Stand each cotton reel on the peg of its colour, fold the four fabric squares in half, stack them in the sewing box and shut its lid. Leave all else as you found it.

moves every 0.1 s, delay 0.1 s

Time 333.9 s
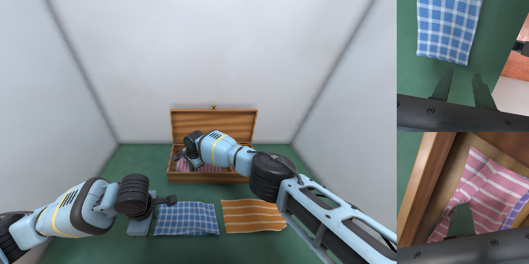C537 R490649355491600502436492576000e544576297 L460636289500600500500500400034e388597268 E500538

R487499500499500502500
R488499500500500502500
R489500500500500502500
R489500500499500502500
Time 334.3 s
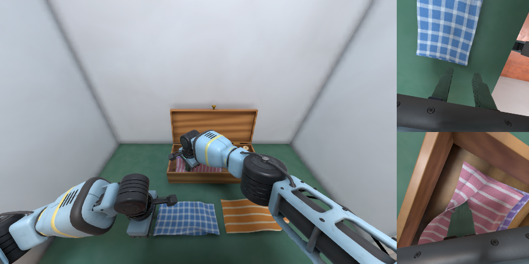C537 R484649355488599502436491576000e538576296 L460636289500600500500500400034e388597268 E500538

R489500500499500502500
R490500499
R494500499500500501500
R497500500
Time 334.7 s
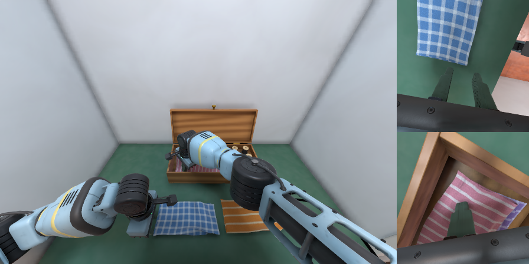C537 R481649355486599501436490576000e532575293 L460636289500600500500500400034e388597268 E500538

hold
hold
hold
R503491501501502499534
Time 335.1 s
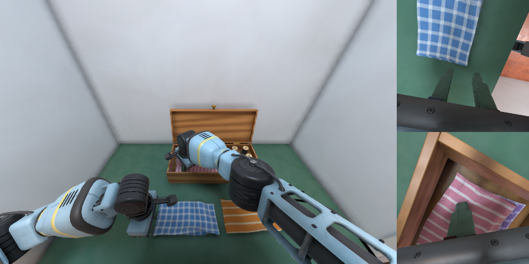C537 R480649355485599501436490576000e531575293 L460636289500600500500500400034e388597268 E500538

R506480501502505498500e532490515
R511473500503509498500e539485517
R515472499503511498500e538484514
R518473499503513498500e534484510
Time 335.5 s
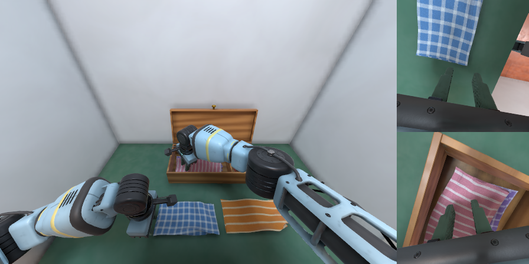C537 R484640355488599506444489582034e542572298 L460636289500600500500500400034e388597268 E500538

R520476498503514498500
R522477497502513498500
R523480496502513498500
R523481496503514499500
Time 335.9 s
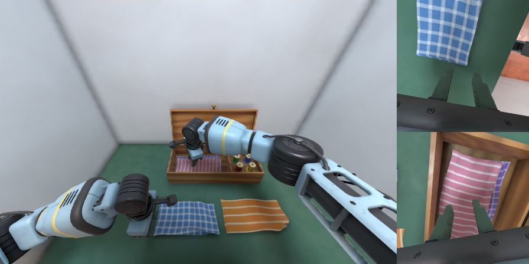C537 R494628354494599513464486592034e560564303 L460636289500600500500500400034e388597268 E500538

R523482495503514500500
R524484493503513500500
R526484491503513500500
R526485489504514500500e531488497
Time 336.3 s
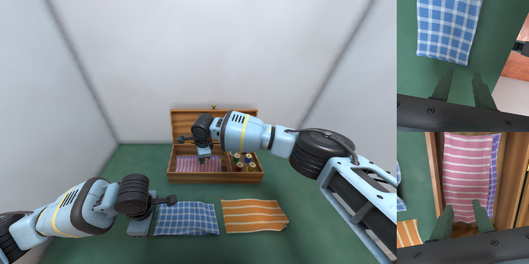C537 R505620351497598519484480597034e574560303 L460636289500600500500500400034e388597268 E500538

R526487487504513500500e529488496
R520491489502510500500
R514494493501507500500
R507497497
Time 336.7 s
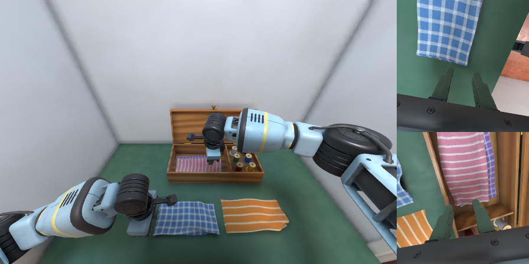C537 R514616346500597524499476597034e584556301 L460636289500600500500500400034e388597268 E500538

hold
hold
R500502488499500500500
R500504476497500500500
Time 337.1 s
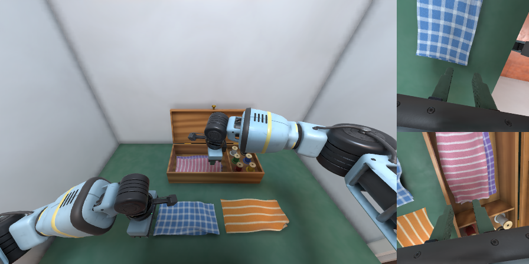C537 R515616346500597524500476597034e585556301 L460636289500600500500500400034e388597268 E500538

R501507466496500500500
R501509459495500500500
R501511456495500500500e510504497
R501512457495500500500
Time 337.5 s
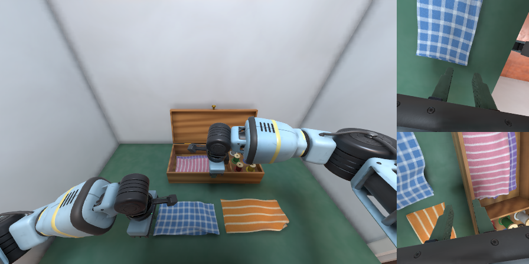C537 R515619329500598518500482598034e589558300 L460636289500600500500500400034e388597268 E500538

R501513457495500500500
R501514457494500500500
R501516458493500500500
R501518459494500500500
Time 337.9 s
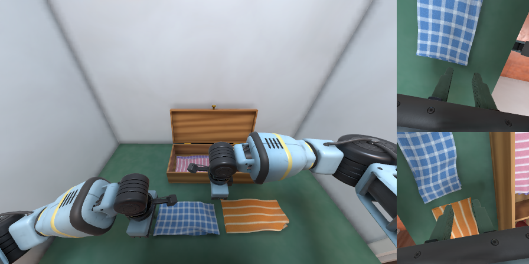C537 R516625310500599510500490599034e592561298 L460636289500600500500500400034e388597268 E500538

R501520460494500500500e501513497
R501520463494500500500e500512497
R500516471496500500500
R500511481497500500500
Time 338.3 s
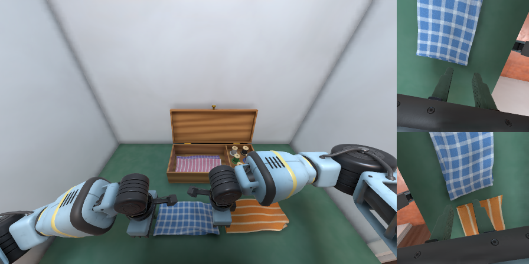C537 R516634294500600502500498600034e593568297 L460636289500600500500500400034e388597268 E500538

R500505491
hold
hold
hold
R500505500 L500505499
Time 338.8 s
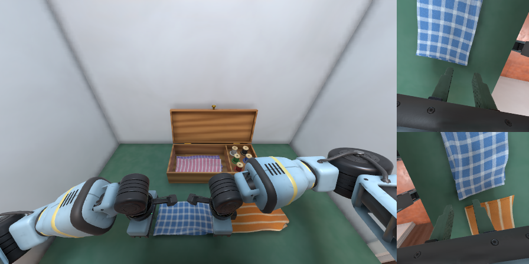C537 R516636290500600500500500600034e592570296 L460636289500600500500500400034e388597268 E500538

R500510499 L500510498e497498499
R499515498 L500515497e496496501
R499517498 L500517498e497499499
R500518498 L500519498
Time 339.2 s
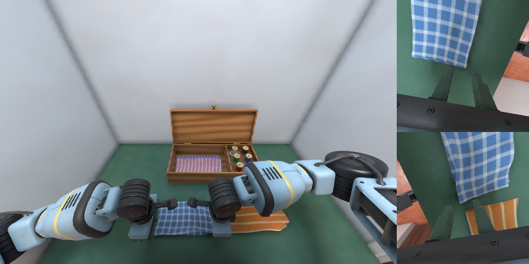C537 R516642289500600500500500600034e592573295 L460642288500600500500500400034e387597267 E500538

R500518499 L500519499
R500519500 L500519499
R500517500 L500518500
R500513500 L501514500
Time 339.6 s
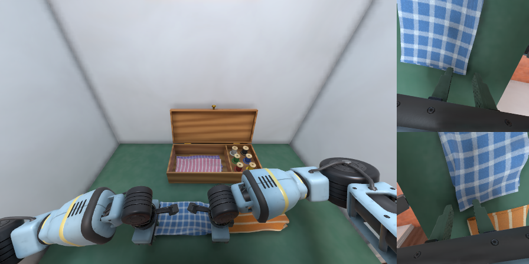C537 R516650289500600500500500600034e591578294 L460650287500600500500500400034e387599265 E500538

R500509500 L500509500
R500504500 L500504500
hold
hold
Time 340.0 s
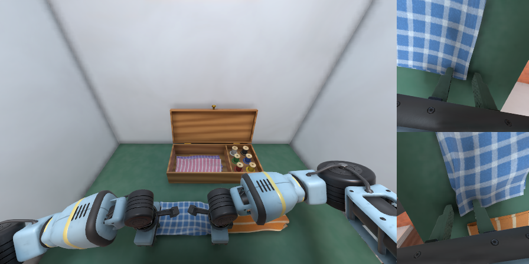C537 R516652289500600500500500600034e591579294 L460653287500600500500500400034e387600264 E500538

hold
R500502500 L500502500
R500504500 L500504500
R500504500 L500504500
R500503500 L500503500
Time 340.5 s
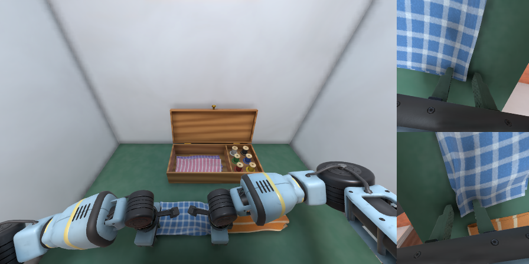C537 R516653289500600500500500600034e591580294 L460654287500600500500500400034e387600264 E500538

L500502500
L500502500
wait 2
R500502502 L500502502
R500502504 L500502504
R500502506 L500502506
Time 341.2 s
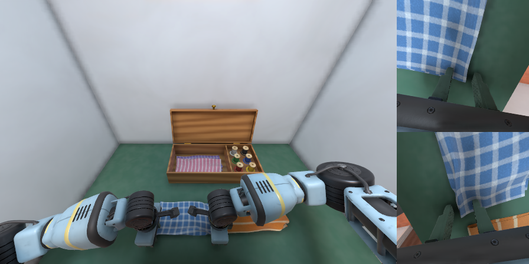C537 R516653290500600500500500600034e591580294 L460654288500600500500500400034e388600264 E500538

R501502507 L500502507
R501502508 L500502507
R501502508 L499502507
R500502506500500500500 L499502505
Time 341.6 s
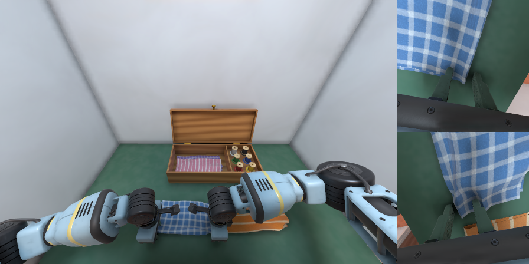C537 R516653292500600500500500600034e591580294 L460654290500600500500500400034e388600265 E500538

R500502503
hold
hold
R500502505 L500502503
R500502508
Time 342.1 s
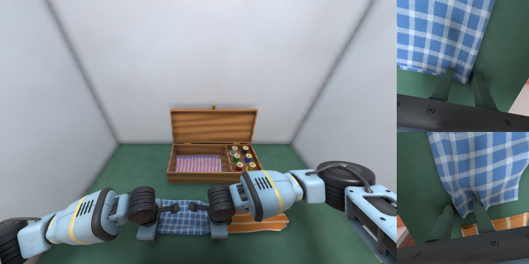C537 R516653292500600500500500600034e591580294 L460654291500600500500500400034e388600265 E500538

R501502509 L499502504
R501503509 L499502504
R501503510 L499502504
R501503509 L499502504
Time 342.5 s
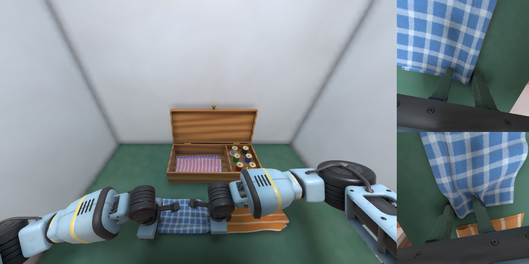C537 R516653295500600500500500600034e591579294 L460654292500600500500500400034e388600266 E500538

R501503507
hold
hold
hold
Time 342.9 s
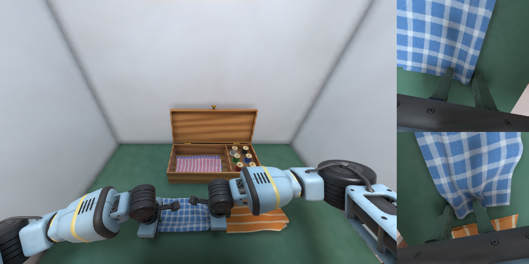C537 R516653298500600500500500600034e591579294 L460654292500600500500500400034e388600266 E500538

R501503502500500500495 L500502502499500500495
Re499497501
R500503501499500500495 L499502501500500500495
hold
R501502499499500499495 L499502499500500500495
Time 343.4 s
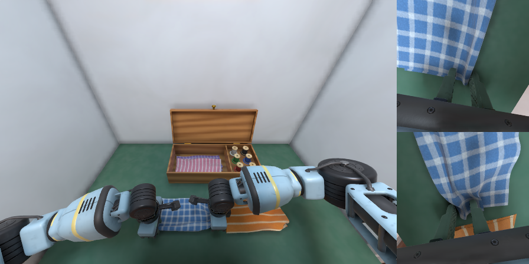C537 R516653298499600500499500600025e591578295 L460654293500600500500500400025e388600266 E500538

hold
R500503499500500500495 L499502500499500500495
hold
hold
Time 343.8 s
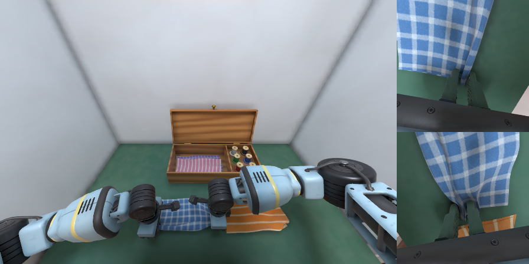C537 R516653298499600501499499600015e590578295 L460654293500600500500500400016e388600266 E500538

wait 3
R500502499499500499494 L500502500500500501494
hold
R500502499499500500496 L499502499499500500495
L499502499499500500497
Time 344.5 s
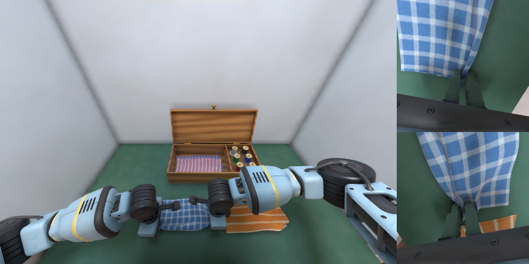C537 R516653298500600500499500600005e590578295 L460654293500600500500500400007e389600266 E500538

R501502499500500500497 L499502500500500500497
hold
L499502501500500500497
hold
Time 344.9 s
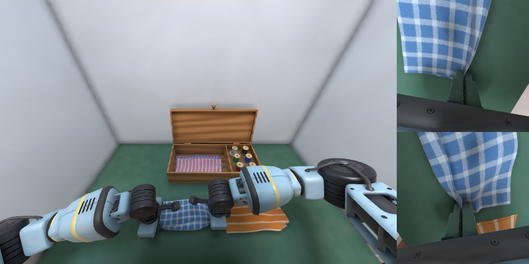C537 R516653298499600500499500600003e590578295 L460654292500600500500500400002e389600266 E500538

hold
hold
R501496502502500499500 L499495504502499500500
R501489504505501499500 L500488508506499500500
R501481507508501500500 L501480511509500500500
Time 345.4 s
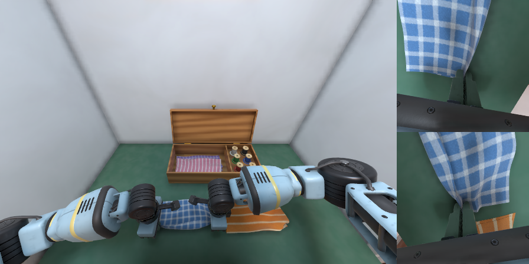C537 R516652298500600503500497600003e590577295 L460652293500600503500503400002e388600266 E500538

R502477509510500500500 L501476513510500500500
R502475510510500500500 L502474515510500500500
R502474511510500500500 L502474515510500500500
R503474513510500499500 L503474515511500500500
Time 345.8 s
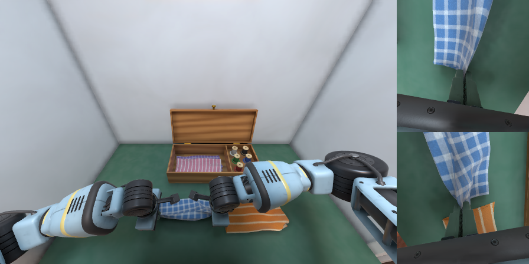C537 R517640303500598519500481598003e593571296 L461640300500598520500520402002e388596269 E500538

R504474513511500499500 L504474516511500500500
R505474513511500500500 L504474516510500500500
R505474514510500500500e505482501 L504475516510499500500
R504473514508500500500e504481501 L504474516509500500500
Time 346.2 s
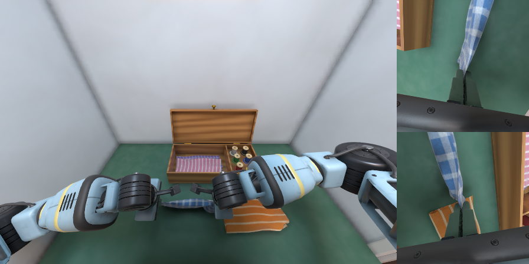C537 R519630308500594533500467594003e594566297 L462630306500594533501533406002e389593272 E500538

R504474514507500500500e505483501 L504474516507500500500
R504475514507500500500 L505475516506500500500
R505475515507500500500 L505475516507500500500
R505474515506500500500 L505474516507500500500
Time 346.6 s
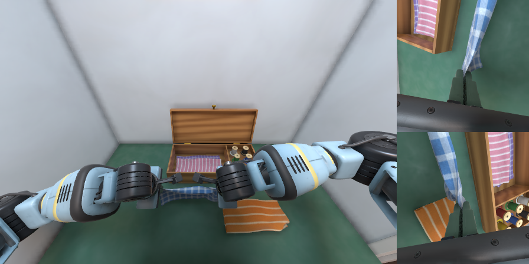C537 R521616315500590545500455590003e597556296 L465617314500589545501545411002e392588278 E500538

R505475516506500500500 L505475517506500500500
R505477517505501500500 L505477519504500500500e507485512
R505478519503500500500 L505478519503500500500e505478514
R504480520502500500500 L505479520502500500500e504475514
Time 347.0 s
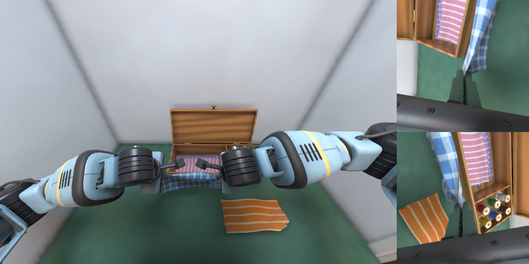C537 R523606323500586551500449586003e600550296 L467606322500586551501551414002e395582284 E500538

R505482520502500500500 L504482521502500500500e505481511
R504485516 L503486517
R502491511501500500500 L502491510501500500500
R501496505 L501495505
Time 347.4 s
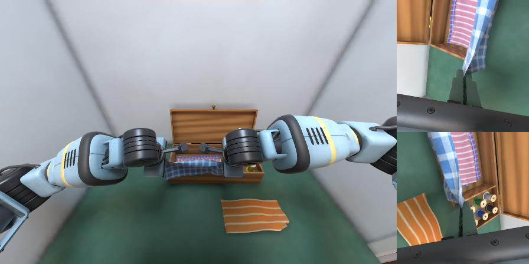C537 R525599330500585552500448585003e601547295 L468600329500585552501552415002e396576287 E500538

R500499501
hold
hold
hold
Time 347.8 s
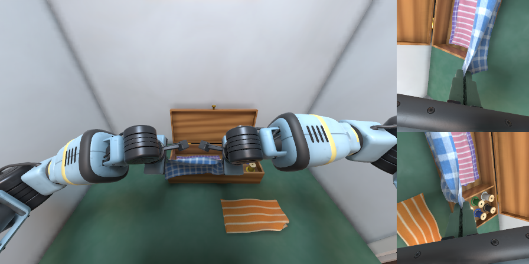C537 R525599330500585553500447585003e601547295 L468599330500585553501553415002e397576288 E500538

hold
hold
hold
hold
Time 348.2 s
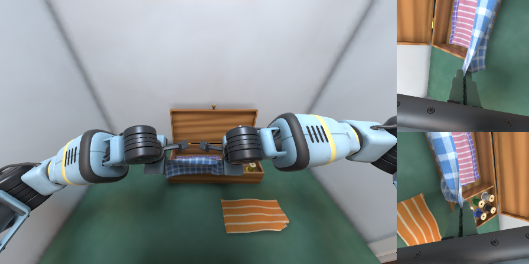C537 R525599330500585552500448585003e601547295 L468599330500585553501553415002e397576288 E500538

hold
hold
hold
hold
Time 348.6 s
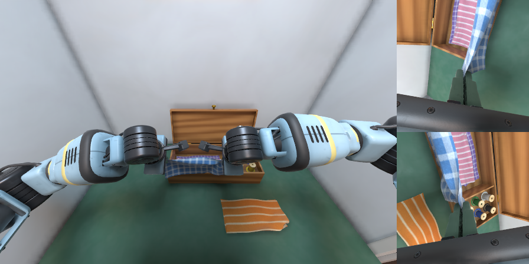C537 R525599330500585552500448585003e601547295 L468599330500585553501553415002e397576288 E500538

hold
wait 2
R501498508 L501498508
R502496516 L502496516
R502496523 L503496523
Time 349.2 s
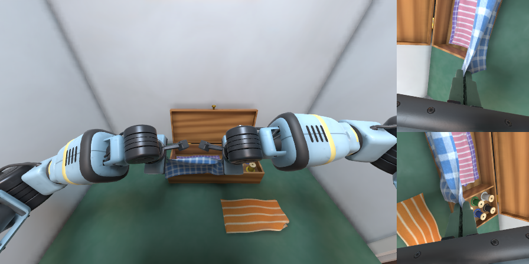C537 R525598332500585552500448585003e601547295 L469599332500585553501553415002e398575289 E500538

R503496528 L503496528
R502497530 L503497530
R503499530e495498502 L503499530500501500500
R503502530500500500500e494498503 L503501529
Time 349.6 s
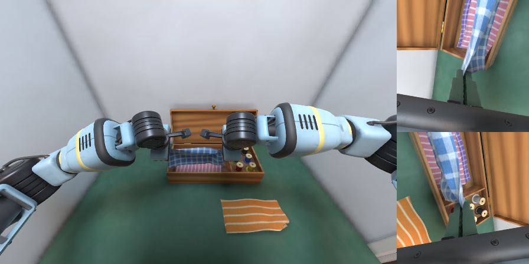C537 R526597343500585552500448585003e600547295 L470597343500585552501552415002e401574291 E500538

R503502530499500500500 L503502529499500500500
R502505529498500500500 L503504529
R502505529498500500500 L502504529499500500500
R502508528498500500500 L502508528498500500500
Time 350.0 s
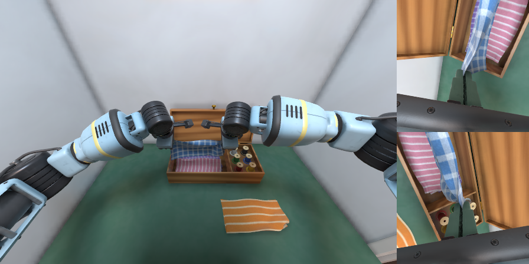C537 R527598356500586550500450586003e597547297 L471598356500586551500551414002e406572293 E500538

R502510527498500500500 L502510527497500500500
R502514526497500500500 L502513525497500500500
R502516524497500500500 L502516524497500500500
R501519522497500500500 L501519522497500500500
